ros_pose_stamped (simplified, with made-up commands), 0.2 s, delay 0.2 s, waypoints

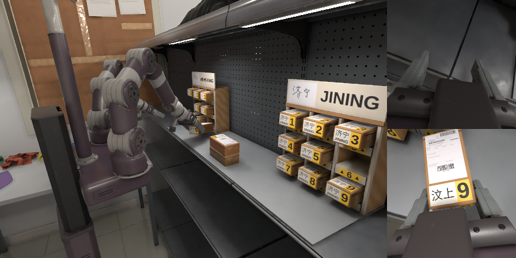R 484 11 57, 66 6 -75, 24 -96 13, 73. L 499 481 50, 80 3 -60, 6 -100 2, 78. Base. Camera -143 -903 423, 53 79 -31, 82 -57 -6
right_pose: {position: {x: 0.4843, y: 0.0110, z: 0.0573}, orientation: {x: 0.926, y: 0.137, z: 0.352, w: 0.020}}
right_gripper: {position: 0.0731}
left_pose: {position: {x: 0.4988, y: 0.4811, z: 0.0495}, orientation: {x: -0.893, y: -0.030, z: -0.449, w: 0.003}}
left_gripper: {position: 0.0783}
base: {forward: 0.0000, left: 0.0000, turn_left: 0.000}

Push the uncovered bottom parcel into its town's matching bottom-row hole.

right_pose: {position: {x: 0.4945, y: 0.0715, z: 0.0552}, orientation: {x: 0.913, y: -0.048, z: 0.402, w: 0.046}}
right_gripper: {position: 0.0702}
left_pose: {position: {x: 0.4991, y: 0.4808, z: 0.0498}, orientation: {x: -0.892, y: -0.029, z: -0.452, w: 0.003}}
base: {forward: -0.0001, left: -0.0003, turn_left: 0.000}
